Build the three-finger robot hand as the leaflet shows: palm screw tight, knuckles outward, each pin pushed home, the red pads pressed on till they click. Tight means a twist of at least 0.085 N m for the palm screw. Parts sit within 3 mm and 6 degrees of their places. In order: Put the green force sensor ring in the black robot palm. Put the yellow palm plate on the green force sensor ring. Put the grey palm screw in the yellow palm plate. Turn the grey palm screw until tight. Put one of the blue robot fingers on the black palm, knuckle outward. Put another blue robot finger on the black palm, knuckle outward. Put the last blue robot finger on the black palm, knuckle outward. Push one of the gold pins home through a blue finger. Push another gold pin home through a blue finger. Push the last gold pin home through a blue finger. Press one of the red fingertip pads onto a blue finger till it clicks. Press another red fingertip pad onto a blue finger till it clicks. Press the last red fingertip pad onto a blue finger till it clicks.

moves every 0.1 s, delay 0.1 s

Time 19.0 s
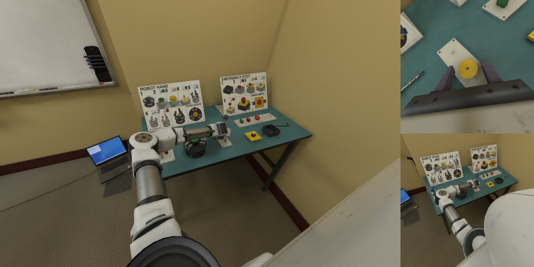C541 R535643422517569570597500476062e454581328 E474541

R500503501
hold
hold
R500500500500500500460
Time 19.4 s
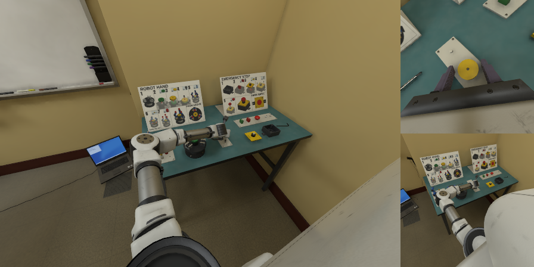C541 R535644422517569571597500476062e454582328 E474541

R500500500500500500460
R500500500500500500460
hold
R500500500500500500460
R500500500500500500490
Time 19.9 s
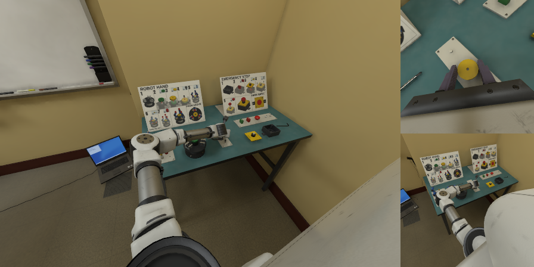C541 R535644422517569571597500476047e454582328 E474541

R500500500500500500490
R500500500500500500490
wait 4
R499496499
R496491496
R488483490500498500500e486486494
R479478484500497500500
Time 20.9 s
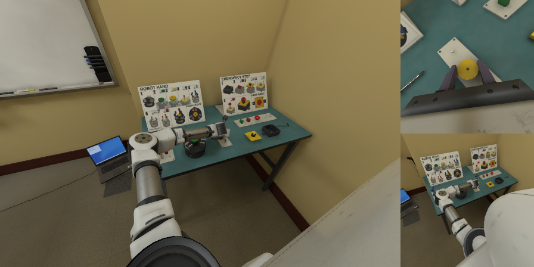C541 R533641420517569571597500477047e451579327 E474541

R469473477500495500500
R461472471500494500500
R457470468500493500500
R456470467500493500500e464474468
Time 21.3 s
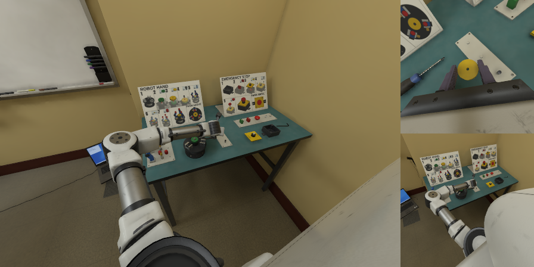C541 R516628407510568572599500487047e437571318 E474541

R456471466500493501500
R457472466499493501500
R460477469499493500500
R466484474500494500500
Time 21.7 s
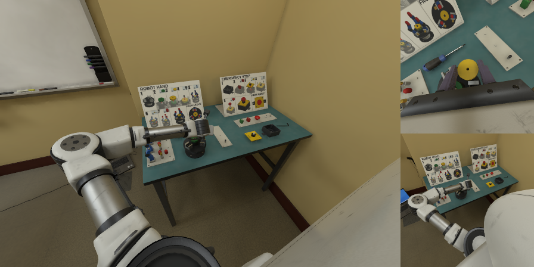C541 R500618395504568573600500495047e424561303 E474541

R476494482500496500500
R485504489
R493509495500499500500
R498509499500499500500
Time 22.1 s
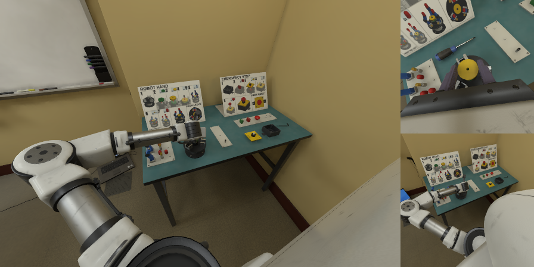C541 R493618390501568573600500499047e419561296 E474541

hold
hold
R500500500
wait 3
R500501500
R500503500
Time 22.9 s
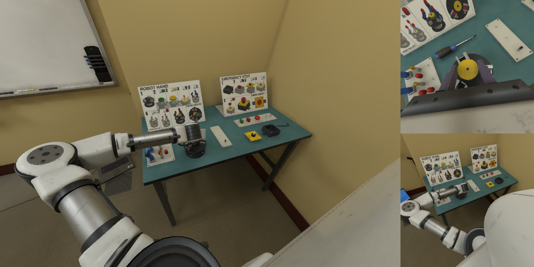C541 R493619390500568573600500499047e419562297 E474541

R500505499
R500506499
R500506500
R500506500
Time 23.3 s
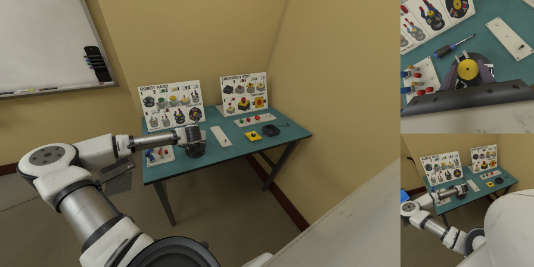C541 R493621390500568573600500499047e419563297 E474541

R500505500
R500503500
R500500500
hold
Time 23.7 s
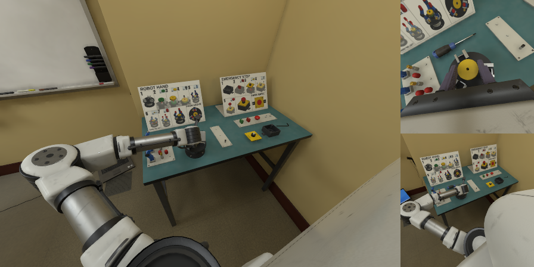C541 R493622390501568573600500499047e419564297 E474541

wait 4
R500500500500500500514
R500500500500500500508
hold
hold
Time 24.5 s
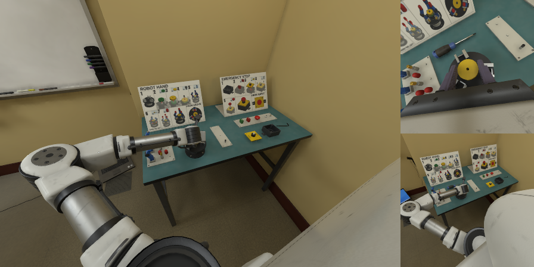C541 R493622390500568573600500499052e419564297 E474541

hold
hold
R500498500
R500494499
R502488499498500500500
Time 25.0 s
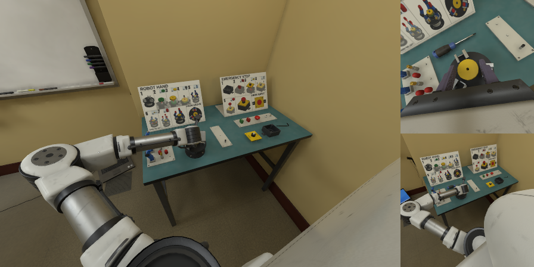C541 R493621389500568573600500499055e419563297 E474541

R508483499495501501500
R517482502490503503500
R529485507483505504500
R539490511478507505473
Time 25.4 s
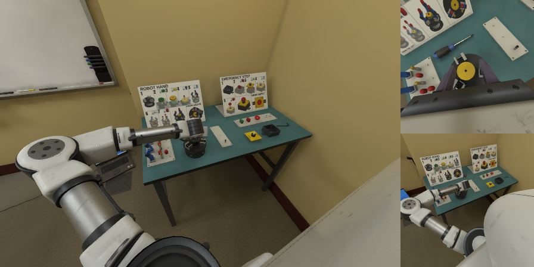C541 R498615390500576566600503497055e426555303 E474541

R547496514474508505500
R549504515474508504500
R549513515475508503500
R546523515478508502500e560519540
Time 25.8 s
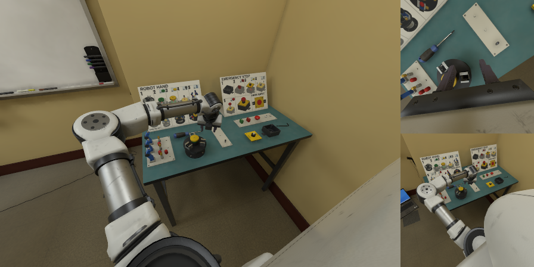C541 R517614396500594534599506484055e448555322 E474541

R544529515481507502500
R539532514484505501500
R533533512487504501500
R524531510491504500500
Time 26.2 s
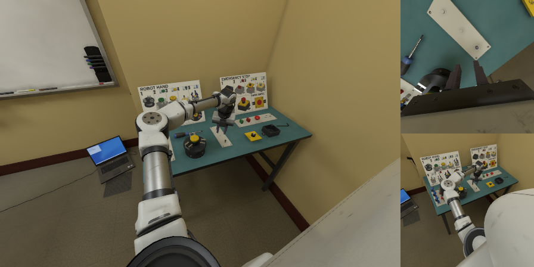C541 R535627402500600507596502474028e473567334 E474541

R515527506495503500500
R506521503498501500500e514510504
R502514501
R500508500
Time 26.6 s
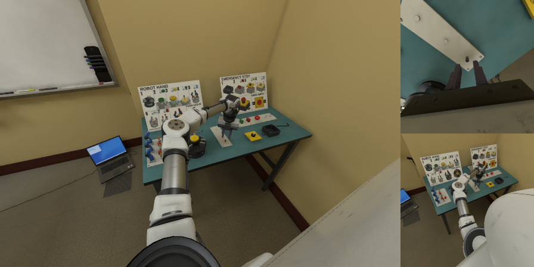C541 R541637404500600500595500470028e480572336 E474541

hold
hold
hold
hold
hold
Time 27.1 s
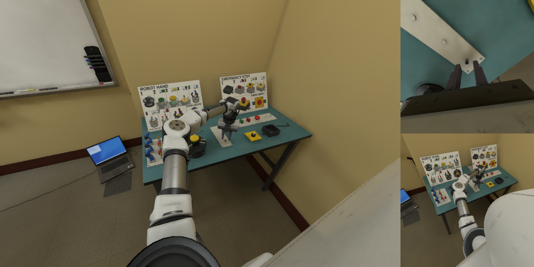C541 R540638404500600500596500470028e480573336 E474541

R500502501499500500491
R500504501
R500507500
R500508500
R500508500500499500500
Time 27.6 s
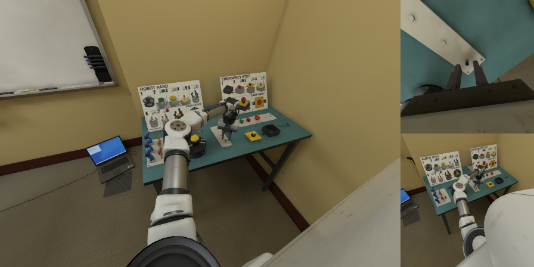C541 R540640404500600499596500470020e481574336 E474541

R500507500
R500505500
R500503500
hold
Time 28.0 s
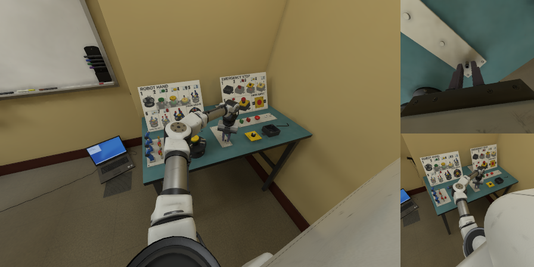C541 R540643404500600499596500471019e481576336 E474541

R500501500500500500481
hold
hold
hold
hold
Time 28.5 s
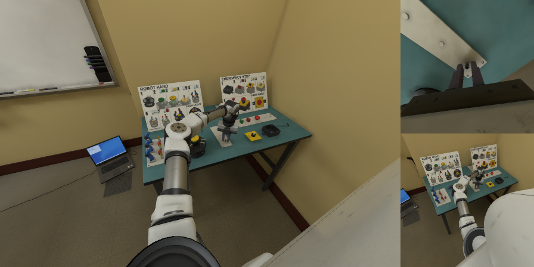C541 R540643404500600499596500471011e481576336 E474541

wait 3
R500497500
R499494500500499500500
R498490500500494500500
R495486499500487501500
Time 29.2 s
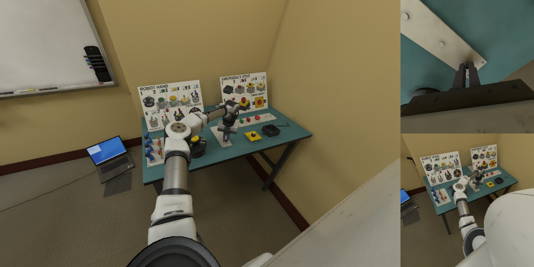C541 R540643403500600499596500472009e480575336 E474541

R492484497501476501500e491488498
R490490496500468501500e489488497
R488492496500462500500e486491497
R487492496500459500500e486492497
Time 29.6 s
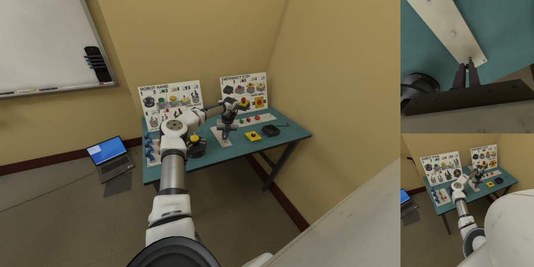C541 R537637403500600500600500509009e476571335 E474541

R487492495500457500500e485492496
R487493496500457501500e488490496
R487493496500458501500e488491496
R487492496500458501500e489490496
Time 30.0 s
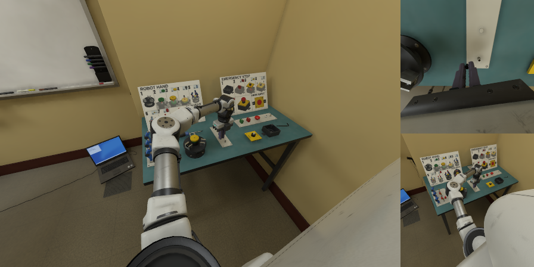C541 R531634401500600500576500565009e470567334 E474541

R487492495500457501500e488490495
R487493495500457501500e488492495
R487492495500457500500e488491495
R487492496500457500500e489488494
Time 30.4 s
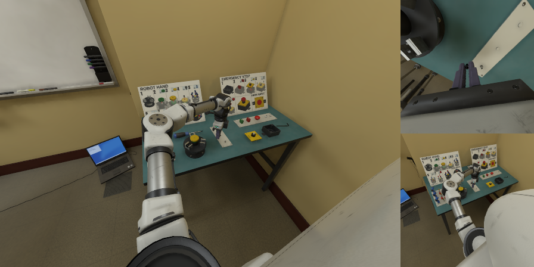C541 R526631399500600500524500597009e465563331 E474541

R487492496500457501500
R487492496500457501500
R487493495500458501500e490488493
R486493495500458500500e490487493
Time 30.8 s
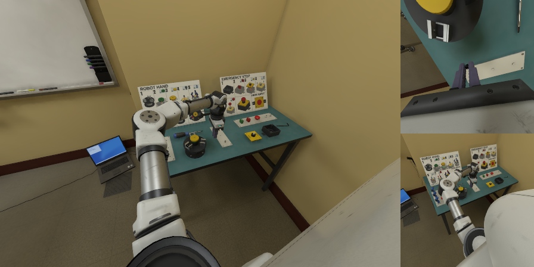C541 R521628397500600500463500593009e461558329 E474541

R487492495500457500500e491487493
R487492496500457500500e492487493
R487492496500457501500
R487492495500457501500
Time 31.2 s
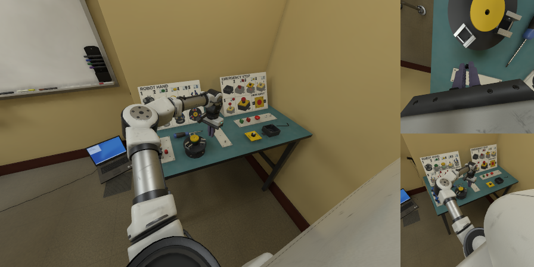C541 R515624395500600500416500554009e457553326 E474541

R487492496500457501500
R487492496500458500500e489497494
R487493495500458500500
R487493495500457500500e487502494
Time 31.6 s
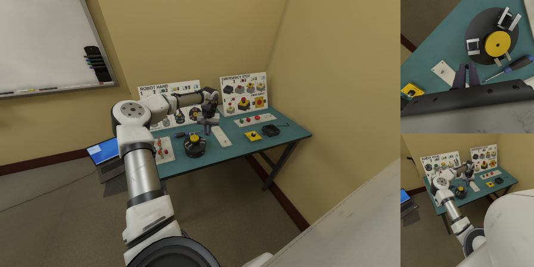C541 R509621394500600500400500495009e453550323 E474541

R487492496500457501500
R487493496500457501500e489501494
R487492496500457501500e488501493
R487492495500457500500e489497492
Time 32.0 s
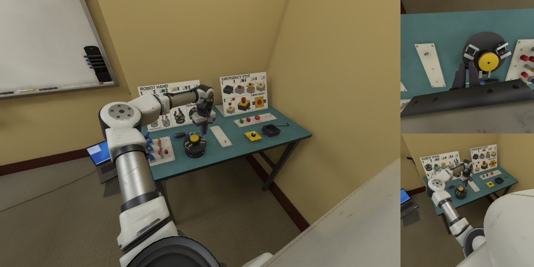C541 R503618391499600500427499432009e448551320 E474541

R487492495500458500500e489500493
R487492496500458500500e489500493
R487493496500457501500e489501493
R487493496500458501500e490502494
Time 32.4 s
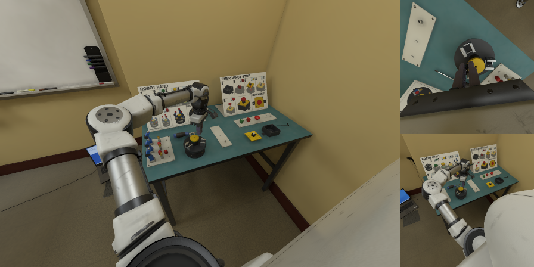C541 R498615390500600500473500404009e443550317 E474541

R489496496500462501500
R490500497500468500500
R493505497500477500500
R496509498500486500500
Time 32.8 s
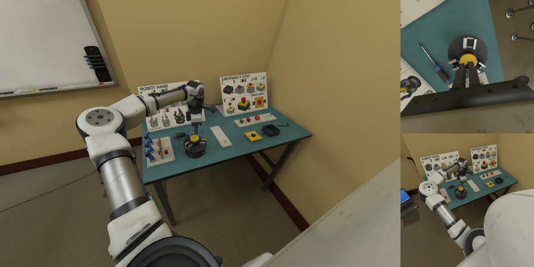C541 R494614388500600500524500403009e440550315 E474541

R498510499
R499508500
R500505500500500500500
hold
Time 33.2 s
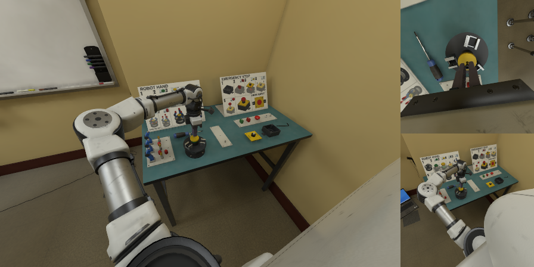C541 R493617388500600500531500405009e440552315 E474541

hold
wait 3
R500502500501500500500
R500504500
R500505500
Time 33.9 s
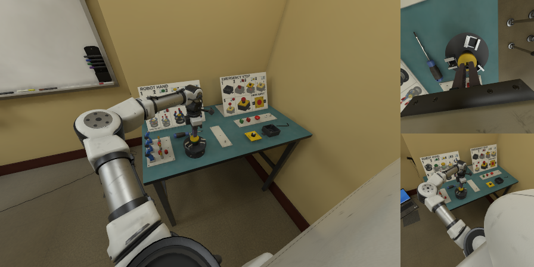C541 R493618388500600500531500405009e439552315 E474541

R500505501
R500506501
R500506500
R500505500501500500500
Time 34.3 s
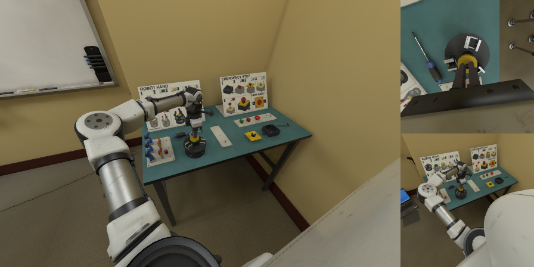C541 R493620388500600500531500405009e439553315 E474541

R500503500
R500500500500500500500
hold
hold
hold
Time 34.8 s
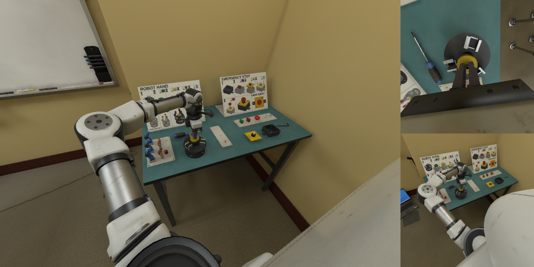C541 R493621388500600501531501405008e439553315 E474541

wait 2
R500500500500523500500
R500500501500546500500e498508501
R500500501500556500500
R500500501500557500500e498510502
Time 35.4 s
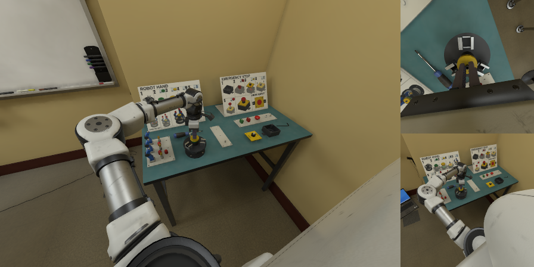C541 R493621388499600501480501402008e438556316 E474541

R500500501500558500500
R500500501500558500500e499506501
R500500501500558500500
R500500501500558500500e500507502
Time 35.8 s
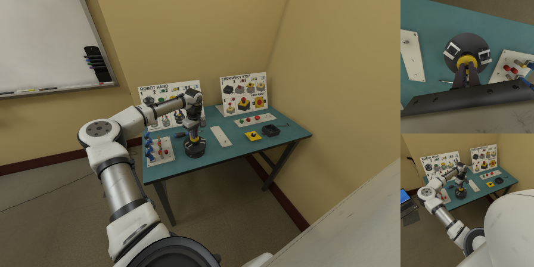C541 R493621388500600501414500449008e437560316 E474541

R501500501499557500500
R501500501500557500500e500506502
R501500501500558500500
R501500501500558500500e499505500
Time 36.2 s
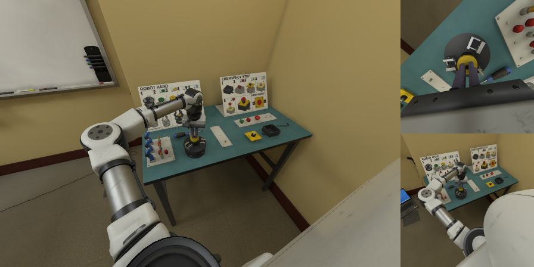C541 R493621388499600501408499539008e437563316 E474541

R501500501500558500500
R501500501500558499500e500505501
R501500501500558499500
R501500501500558500500e500505501
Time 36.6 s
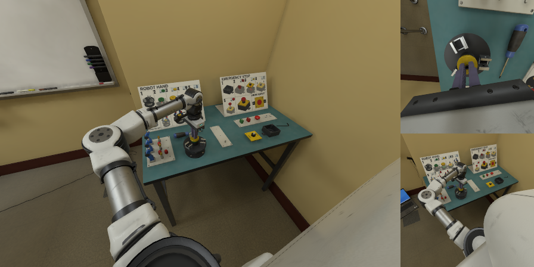C541 R493621388499600501458499591008e436565316 E474541

R501500501500558500500
R501500501500557500500e500505501
R501500501500557499500e500504501
R501500501499558499500
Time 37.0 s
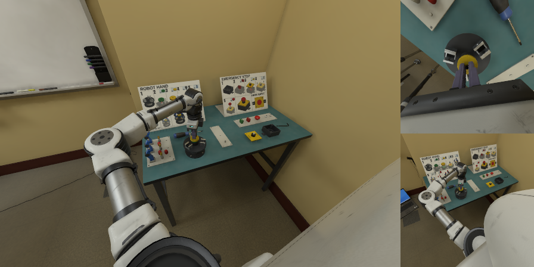C541 R493621388499600501548499588008e436568317 E474541

R501500501499558500500e501503501
R501500501500558500500
R501500500500558500500e500502500
R501500500500558499500
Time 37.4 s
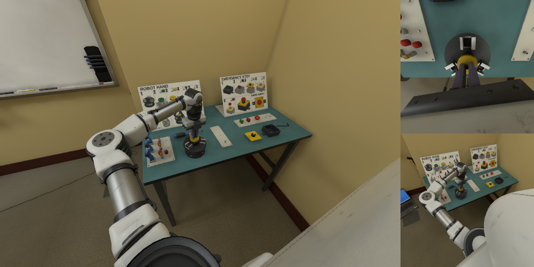C541 R493621388499600501594501533008e436569317 E474541

R501500500500558499500e500504501
R501500500500554500514
R501500500500534500507
R501500500500513500500
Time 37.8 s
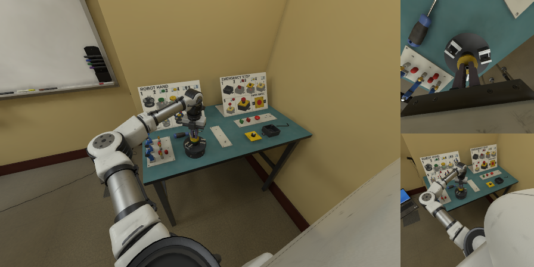C541 R493622388499600501593501464008e436571317 E474541

hold
hold
hold
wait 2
R500500500500477500500e500494499
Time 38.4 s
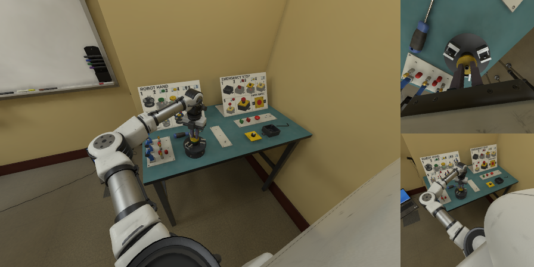C541 R493622388499600501593501462015e436571317 E474541

R500500500500453500500
R500500500500442500500e500495499
R500500500500441500500
R500500501501441500500e500497500
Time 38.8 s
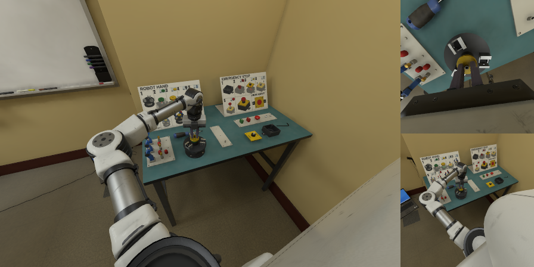C541 R493621388499600501597501525015e436569317 E474541

R500500500501441500500e500497500
R500500500500441500500e500495499
R500500500500441500500
R500499500501441500500e500494499
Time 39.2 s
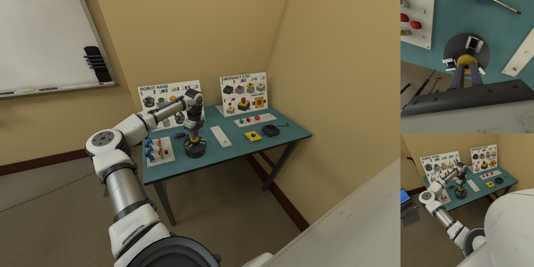C541 R493621388499600501545500589015e437568317 E474541

R500500500501441500500
R500500500500441500500e500495499
R500500500500441500500
R500500500500441500500e501491499
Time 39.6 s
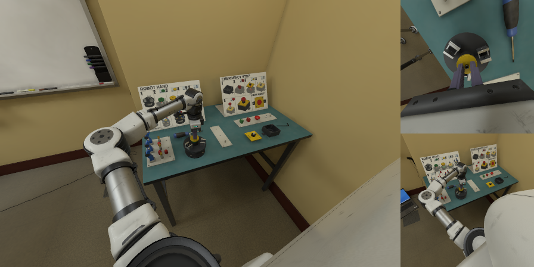C541 R493621388499600501462499593015e437566317 E474541

R500500500500441500500
R500499500500441500500
R500500500500441500500e501495500
R500500500501441500500
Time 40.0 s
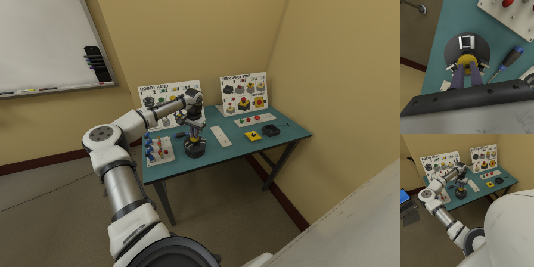C541 R493621388499600501405499532015e437563316 E474541

R500499500501441500500e501491499
R500500500500441500500
R500500500500441500500e502490499
R500500500500441500500
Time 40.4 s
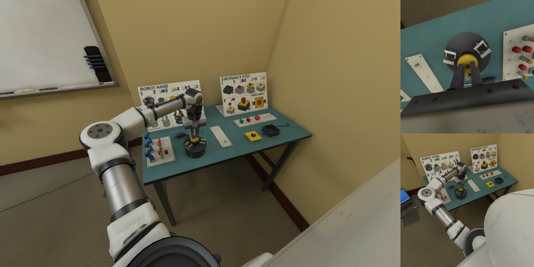C541 R493621388499600501413500450015e437560316 E474541

R500499500501441500500e501491498
R500500500501441500500e502490498
R499500500500441500500
R500500500500441500500e503490499
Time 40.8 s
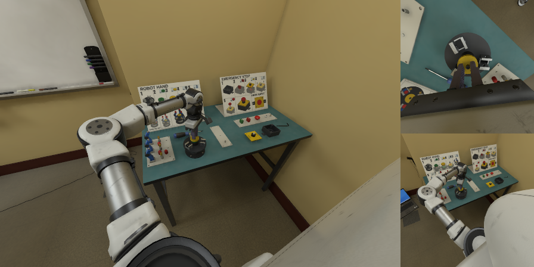C541 R493621388499600501481501402015e438556316 E474541

R500500500500445500485
R500499500501464500500
hold
R500500500500498500500
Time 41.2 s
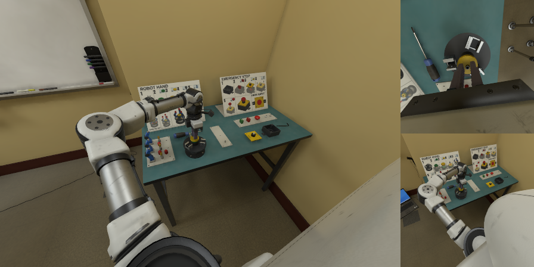C541 R493621388499600501543501410010e439554315 E474541

hold
hold
R500500500500504500500
R500500500500524500500e499502500
